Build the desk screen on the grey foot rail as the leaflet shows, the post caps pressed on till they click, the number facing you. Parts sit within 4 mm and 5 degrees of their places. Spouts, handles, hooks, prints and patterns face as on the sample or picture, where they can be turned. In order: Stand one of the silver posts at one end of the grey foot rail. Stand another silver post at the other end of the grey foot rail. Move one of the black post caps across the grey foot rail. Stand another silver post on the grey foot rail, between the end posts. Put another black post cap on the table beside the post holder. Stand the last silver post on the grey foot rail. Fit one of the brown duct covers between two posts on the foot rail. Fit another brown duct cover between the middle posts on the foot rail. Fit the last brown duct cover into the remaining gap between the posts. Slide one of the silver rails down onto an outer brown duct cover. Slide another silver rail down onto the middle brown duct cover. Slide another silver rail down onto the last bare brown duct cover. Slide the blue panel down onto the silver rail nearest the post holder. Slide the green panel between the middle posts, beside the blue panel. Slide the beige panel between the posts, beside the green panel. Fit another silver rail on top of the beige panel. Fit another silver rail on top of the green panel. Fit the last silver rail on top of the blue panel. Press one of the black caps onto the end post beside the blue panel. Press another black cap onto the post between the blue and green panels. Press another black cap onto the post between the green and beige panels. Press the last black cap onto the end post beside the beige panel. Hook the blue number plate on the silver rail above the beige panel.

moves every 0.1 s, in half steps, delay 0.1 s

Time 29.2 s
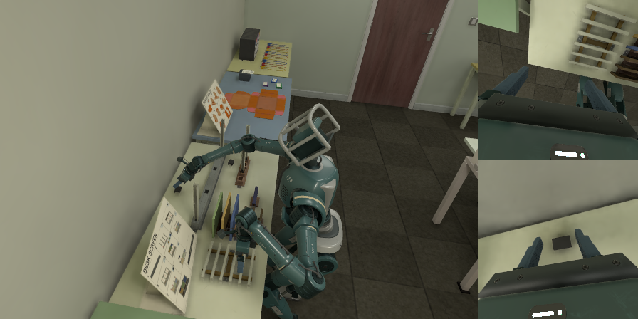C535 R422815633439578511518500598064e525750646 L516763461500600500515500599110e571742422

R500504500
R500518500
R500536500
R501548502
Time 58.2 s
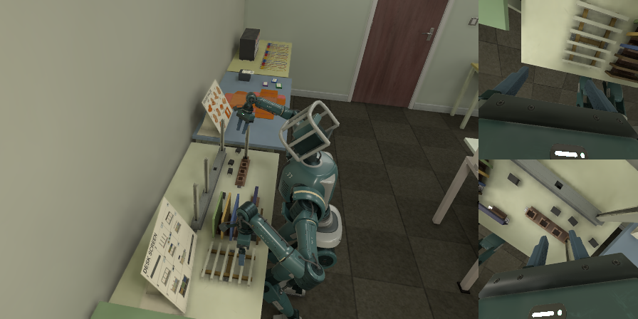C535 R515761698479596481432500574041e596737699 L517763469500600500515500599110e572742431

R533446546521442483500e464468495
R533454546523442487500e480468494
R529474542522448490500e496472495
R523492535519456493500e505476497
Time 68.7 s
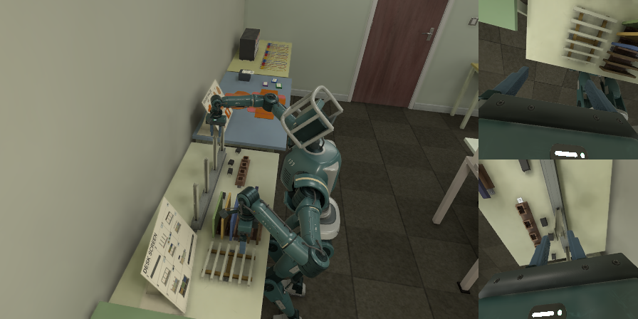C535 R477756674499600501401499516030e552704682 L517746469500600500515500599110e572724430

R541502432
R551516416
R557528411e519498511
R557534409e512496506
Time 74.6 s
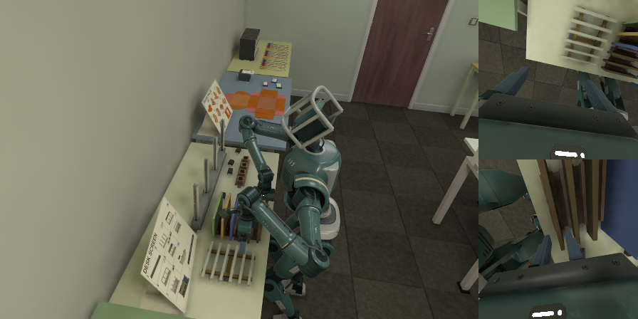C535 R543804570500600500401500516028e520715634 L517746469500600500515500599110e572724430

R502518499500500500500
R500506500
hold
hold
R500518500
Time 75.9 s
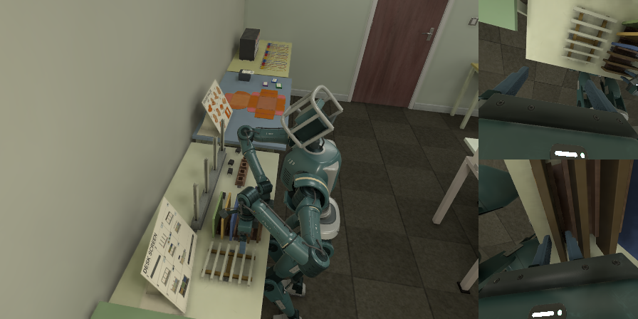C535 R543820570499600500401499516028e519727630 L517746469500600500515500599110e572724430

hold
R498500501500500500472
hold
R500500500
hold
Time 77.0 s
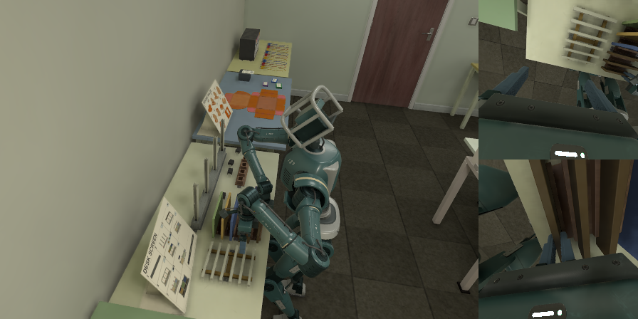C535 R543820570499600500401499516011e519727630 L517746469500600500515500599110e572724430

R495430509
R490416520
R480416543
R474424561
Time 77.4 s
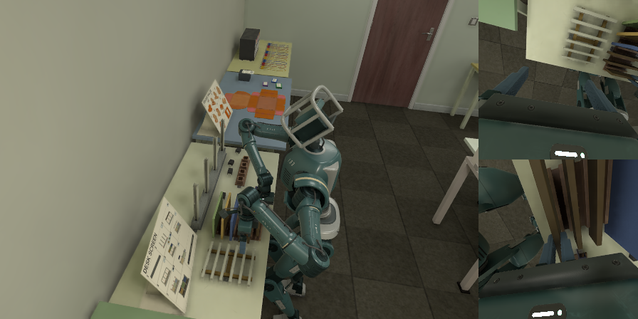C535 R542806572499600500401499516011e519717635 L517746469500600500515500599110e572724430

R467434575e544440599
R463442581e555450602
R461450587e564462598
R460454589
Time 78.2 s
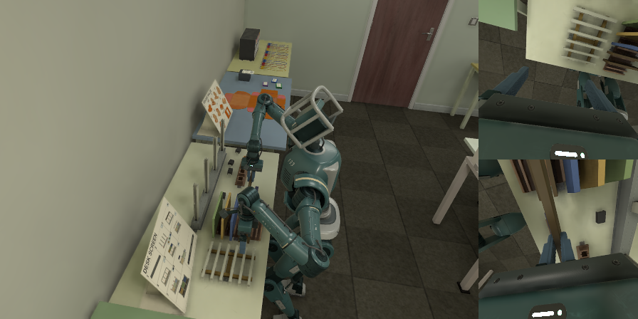C535 R526782607499600500401499516011e545701675 L517746469500600500515500599110e572724430

R458462593e570504549
R458462593e565500540
R457462591
R459462590
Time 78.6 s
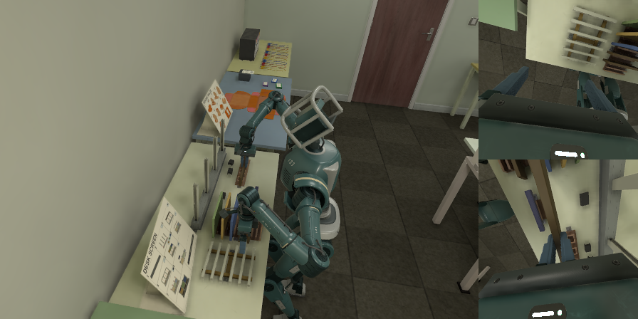C535 R517773628499600500401500516011e561702687 L517746469500600500515500599110e572724430

R459462590501498502500
R459462592
R459462592
R457462591e512496503
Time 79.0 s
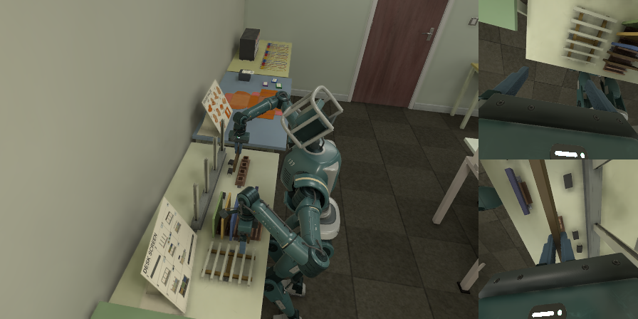C535 R509765648499600499401499516011e570704692 L517746469500600500515500599110e572724430

R457462591e504490498
R459462590
R459462590
R457464591
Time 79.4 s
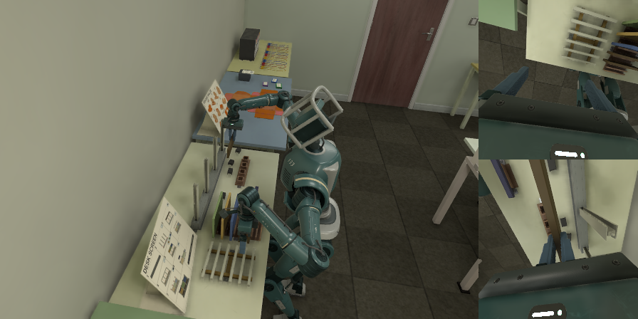C535 R500757668499600499401499516011e572703692 L517746469500600500515500599110e572724430

R457464591
R457464591
R458470593
R459474590
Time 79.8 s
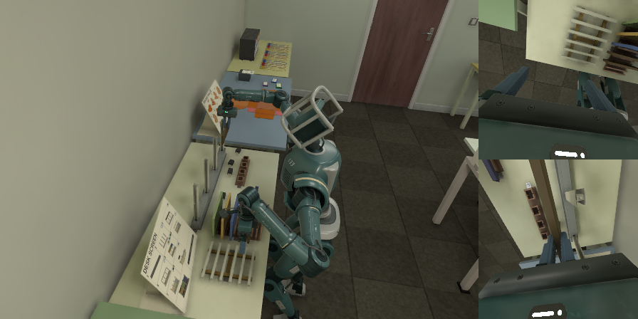C535 R491749688499600499401499516011e566702689 L517746469500600500515500599110e572724430

R462484580
R466494565
R478508542
R487516524
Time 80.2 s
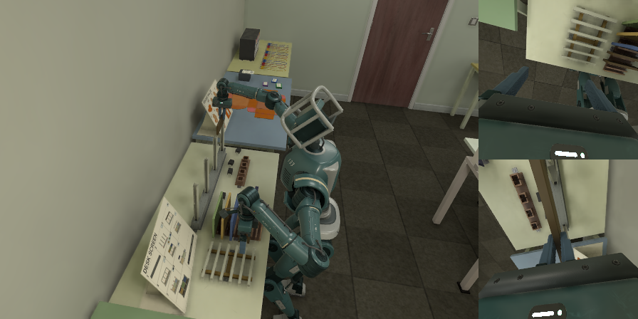C535 R484745706499600499401500516011e554702683 L517746469500600500515500599110e572724430

R494514510
hold
hold
hold
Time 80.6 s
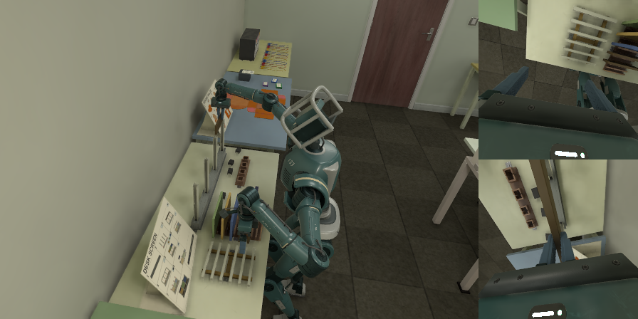C535 R482748709499600500401499516011e552703682 L517746469500600500515500599110e572724430

hold
R500502500
R500506500
R500510500
R500512500
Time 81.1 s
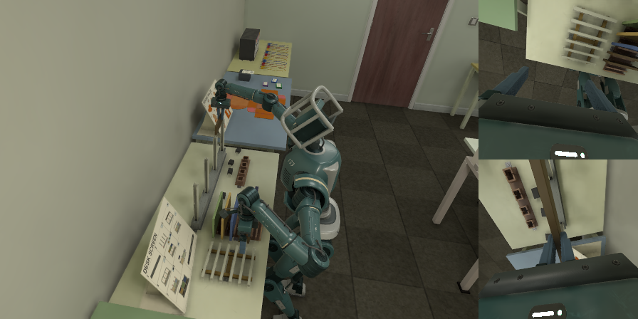C535 R482748709499600500401499516011e552704682 L517746469500600500515500599110e572724430

R499512498
R499510498
R500510500
R500508500
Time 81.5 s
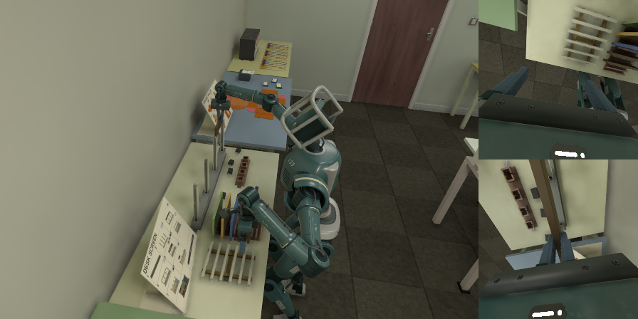C535 R482751709499600500401499516011e552705682 L517746469500600500515500599110e572724430

R500504500
hold
hold
R500522500
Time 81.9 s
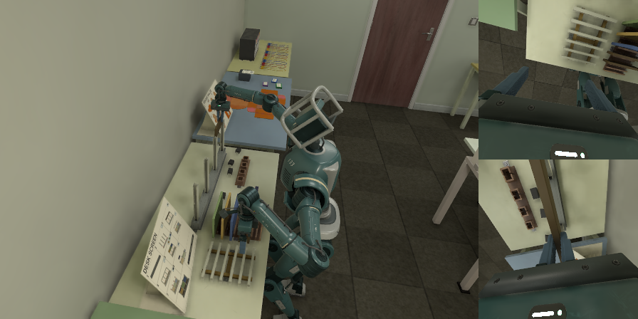C535 R482752709499600500401499516011e552705683 L517746469500600500515500599110e572724430

R500548500e503512507
R500572500
R500582500
R500588500
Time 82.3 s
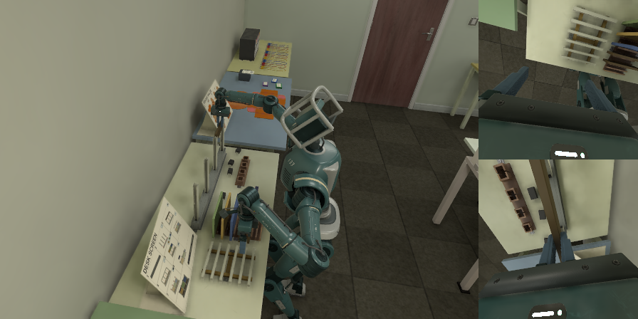C535 R482764709499600500401499516011e553708684 L517746469500600500515500599110e572724430

R501590502
R500590500
R500588500
R500588500
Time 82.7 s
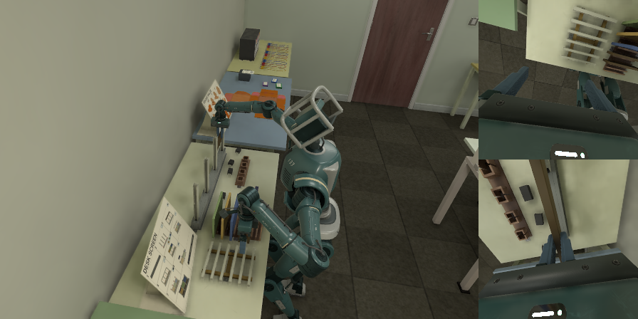C535 R482784709499600500401499516011e553716685 L517746469500600500515500599110e572724430

R500588500
R499582498
R500574500
R500556500
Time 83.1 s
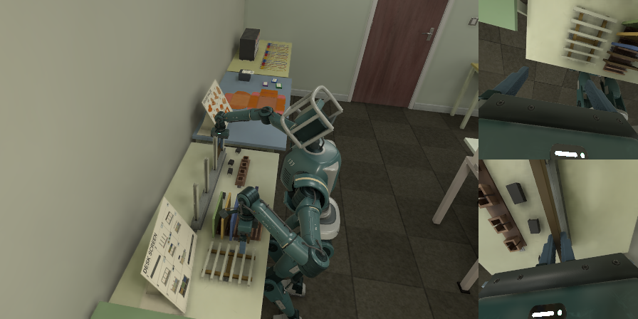C535 R482802709499600500401499516011e550725684 L517746469500600500515500599110e572724430

R500536500
R500516500
hold
hold
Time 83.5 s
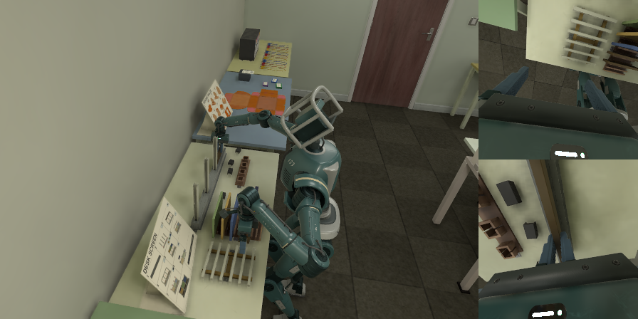C535 R482809709499600500401499516011e548730682 L517746469500600500515500599110e572724430

R500502500499500498514
hold
R500500500500500500500
hold
hold
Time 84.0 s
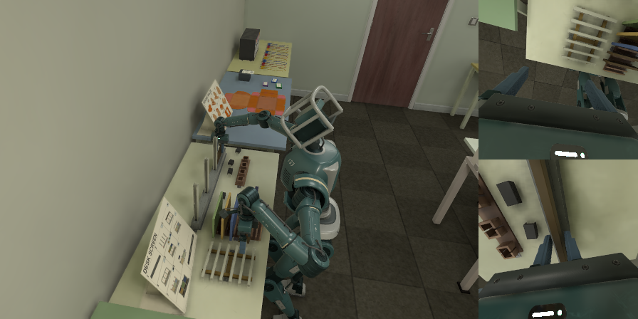C535 R482809709500600500401500516025e548731682 L517746469500600500515500599110e572724430

hold
hold
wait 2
R500480500
R502456499e511466510
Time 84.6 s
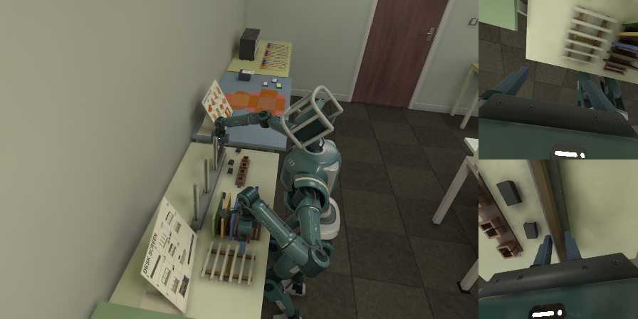C535 R482809709500600500401500516025e548730682 L517746469500600500515500599110e572724430

R508430498
R521418497500500500503
R546426494
R567444488
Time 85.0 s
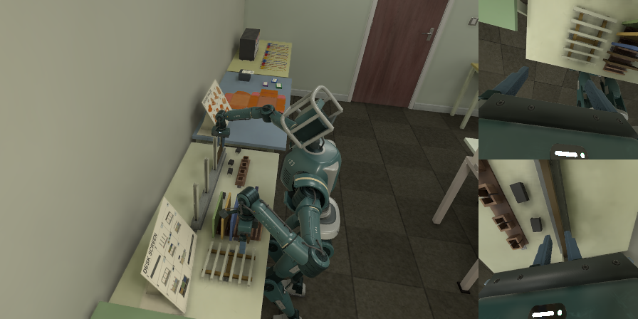C535 R484796709499600500401499516028e553721686 L517746469500600500515500599110e572724430

R579468485
R583488479
R577502457
R565508432
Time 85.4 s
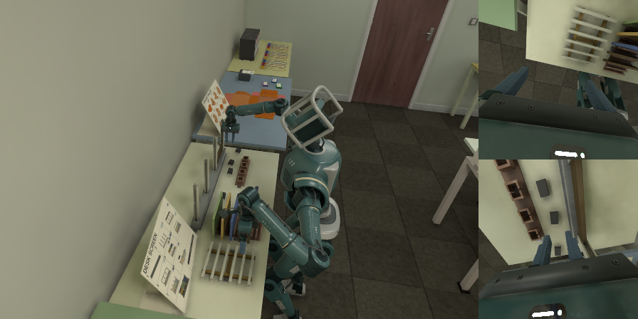C535 R500788705499600501401499516028e573717695 L517746469500600500515500599110e572724431

R549510413
R536510403
R526512397
R521512395e490494498
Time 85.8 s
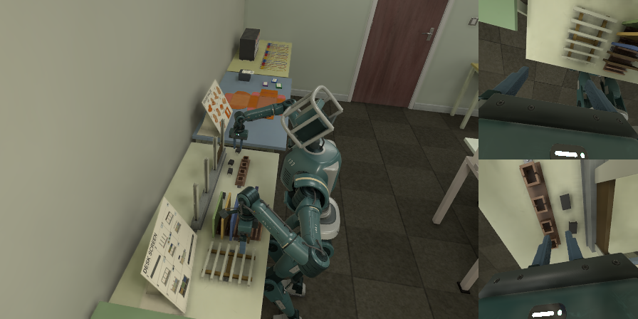C535 R511789688499600501401499516028e584718698 L517746469500600500515500599110e572724430

R518512394e480488496
R518512394
R519512396
R518512397
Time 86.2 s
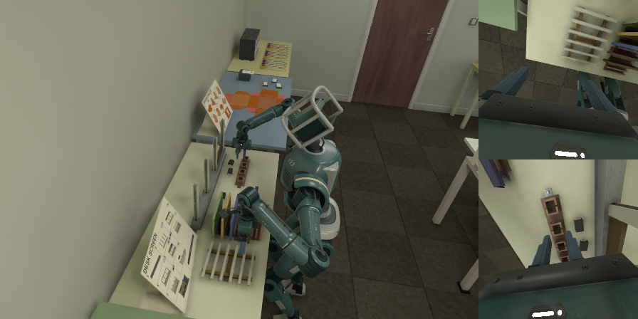C535 R515792665499600501401499516028e580717697 L517746469500600500515500599110e572724430

R518512397
R517512395e433488476
R517512395e426486471
R518512397e419490461
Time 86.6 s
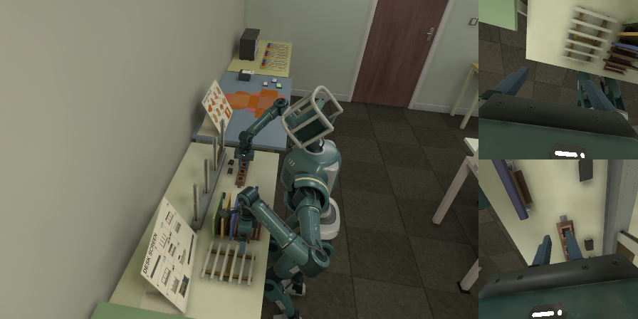C535 R519795642499600500401499516028e568715693 L517746469500600500515500599110e572724431

R518512397e415494452
R518512397
R518512397
R518512397
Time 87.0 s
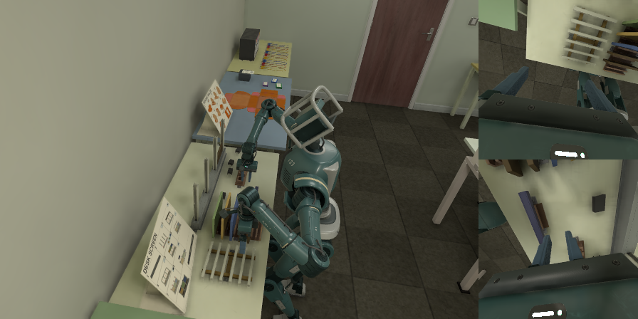C535 R523797619499600500401499515028e550714683 L517746469500600500515500599110e572724430

R518512397
R518514397e425512407
R518516397
R518518397
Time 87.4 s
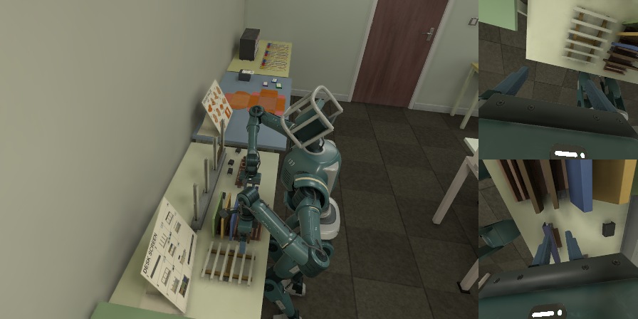C535 R526800596499600500401499516028e532717665 L517746469500600500515501599110e572724430

R516524402
R515530411
R511534430
R507540455
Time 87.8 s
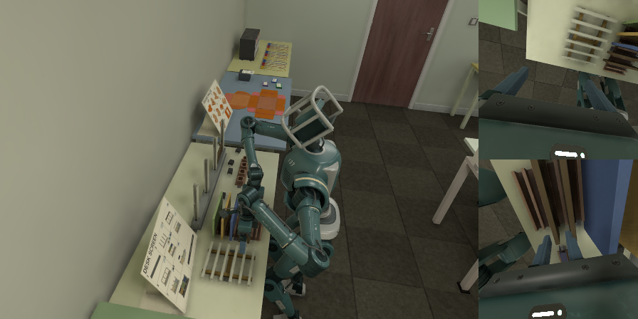C535 R530806575499600500401499516028e521723644 L517746469500600500515500599110e572724430

R503548479
R502554495
R500546500e500522491
R500532500
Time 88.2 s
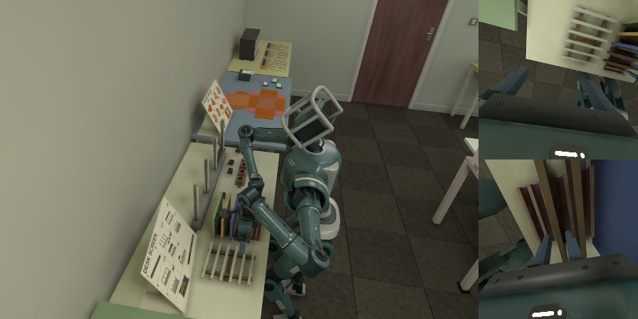C535 R531816569499600500401499516028e520731636 L517746469500600500515500599110e572724430

R498516501
hold
hold
hold
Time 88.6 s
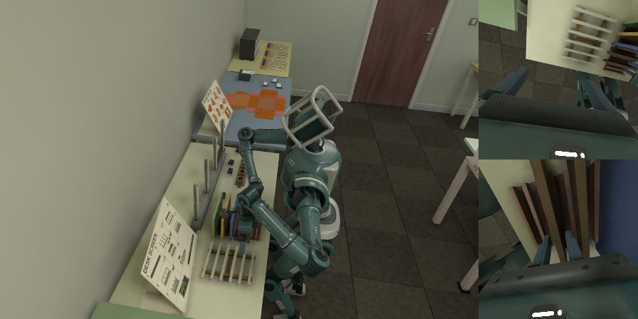C535 R531820569499600500401499516028e520733635 L517746469500600500515500599110e572724430

R500500500500500500472
hold
hold
hold
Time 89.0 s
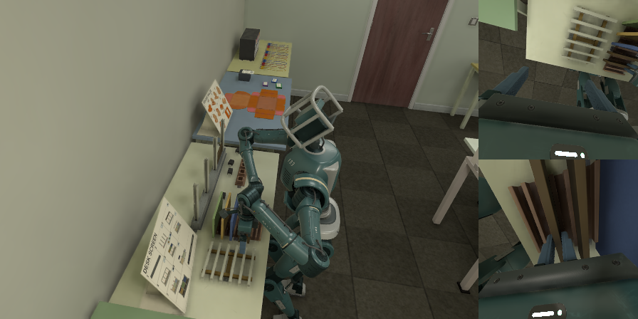C535 R531820569499600500401499516012e520733635 L517746469500600500515500599110e572724430

hold
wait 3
R502476499
R500450500
R495424504
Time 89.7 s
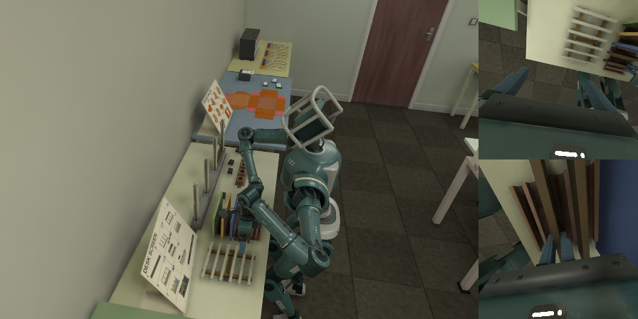C535 R531818569499600500401499516011e520732636 L517746469500600500515500599110e572724430

R491406513
R481398529
R471404542
R462412556
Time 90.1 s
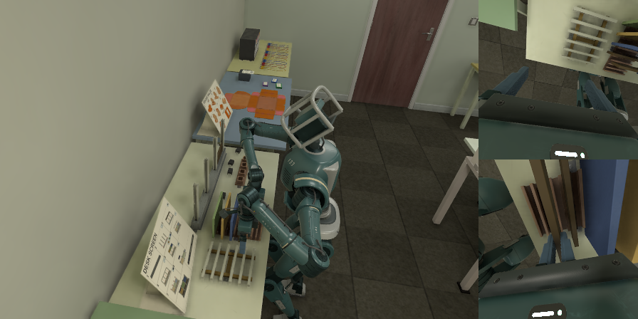C535 R529799572499600500401499516011e521720642 L517746469500600500515500599110e572724430

R455422563
R451430570
R449438575
R445444579
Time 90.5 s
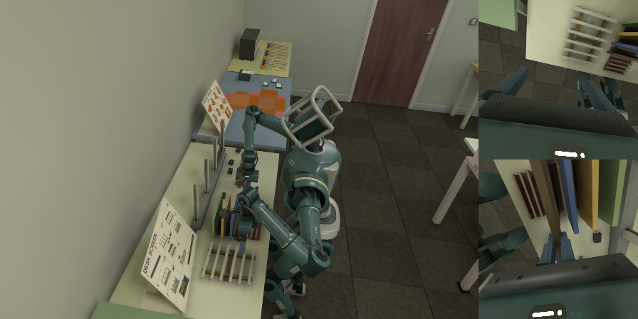C535 R520782585499600500401499516011e529710658 L517746469500600500515500599110e572724430

R443448580e546478556
R444450582
R444452582
R442452583
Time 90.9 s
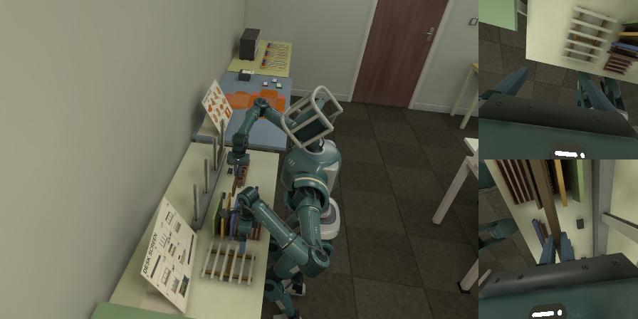C535 R508770603499600500401499516011e539706671 L517746469500600500515500599110e572724431

R442452583
R444452582
R442452583
R442452583
